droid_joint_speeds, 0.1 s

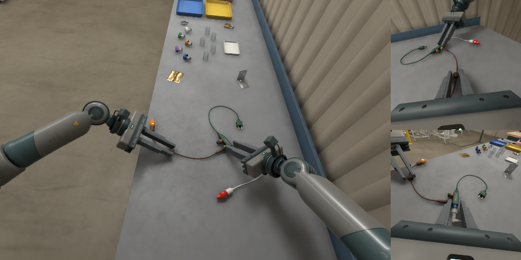R joints -59 114 38 92 145 -20 128, 729 -442 24, 66 46 -60, 58 -82 0, 27. L joints 74 4 -70 59 -64 59 -60, 699 -219 21, -12 -86 -50, -99 14 0, 23. Torso joints 565. Camera 342 -268 626, 60 -5 -80, 3 -100 8

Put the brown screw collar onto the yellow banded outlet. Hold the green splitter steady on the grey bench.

[0.00, 0.00, 0.00, 0.00, 0.00, 0.00, 0.00, 1.00, 0.00, 0.00, 0.00, 0.00, 0.00, 0.00, 0.00, 0.92, 0.000]
